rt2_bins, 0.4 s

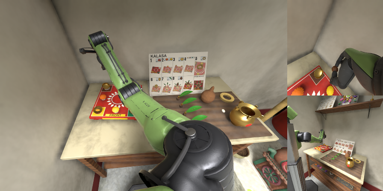R 693 -378 987, -1 0 -100, 86 -51 0, 7, tips 18 31 106, 18 62 108, 7 45 64, -10 42 57. Base. Head -50 45. Camera 102 -63 1362, 46 -54 -71, -77 -64 0

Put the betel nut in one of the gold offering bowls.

0 128 128 101 128 128 128 247 128 128 128 128 128 128 128 128 128 128 128 128 128 128 128 128 128
